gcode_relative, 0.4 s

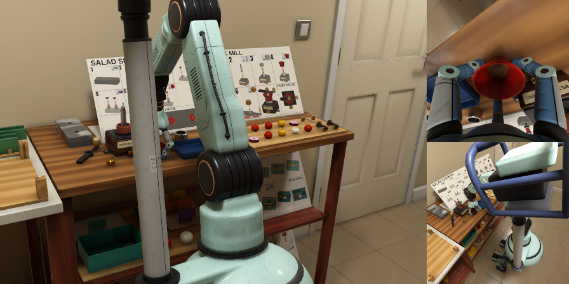R 436 -23 19, 0 -1 -100, 86 50 0, 56, tips 0 -35 146, 32 18 147, -32 19 147. Base. Camera -824 517 600, 80 -48 -37, -50 -86 4

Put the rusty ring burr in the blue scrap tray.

G91 G1 X0.0 Y0.0 Z0.0 A0.0 B0.0 C0.0 S94.3
M100 (thumb) 0.0 -19.3 0.0
M100 (index) 14.6 8.8 0.0
M100 (middle) -13.7 7.8 0.0
